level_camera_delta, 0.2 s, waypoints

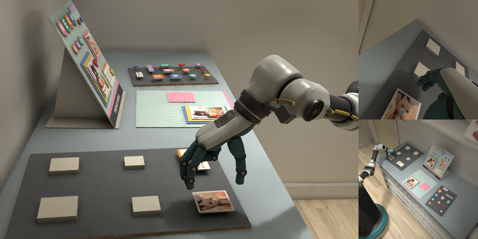R 84 436 739, 0 100 0, -99 0 -16, 84, tips 15 -2 124, 23 96 125, 6 97 125, -10 40 66, -22 39 59. Base. Camera 506, 1 39 92, 100 -4 0

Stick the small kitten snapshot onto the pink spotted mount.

R499511499500500500499t500501501i500500500m500500500r500500500l501499500
